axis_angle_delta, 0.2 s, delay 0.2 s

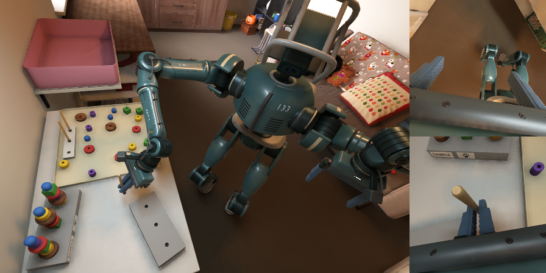R 602 -234 100, 59 -26 -77, -40 -92 1, 7. L 300 293 320, 0 0 -100, 0 -100 0, 110. Base. Camera 753 79 778, -60 -26 -76, -57 80 17

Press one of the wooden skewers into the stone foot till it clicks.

right position: -0.5 9.9 -0.1; rotation: 0.22 -0.15 0.96 1.8; gripper: 0.0
left position: 0.0 0.0 0.0
base: 0.0 0.0 0.0
